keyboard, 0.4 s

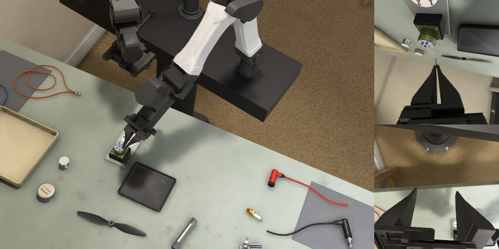R -67 1115 993, 3 100 3, 83 -1 -56, 75. L -85 1132 690, -59 61 -53, 80 31 -52, 3. Camera 1225, 6 82 56, 100 -8 0

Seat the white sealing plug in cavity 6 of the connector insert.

L> a13 f8 w19 k21 e15 l3 x1
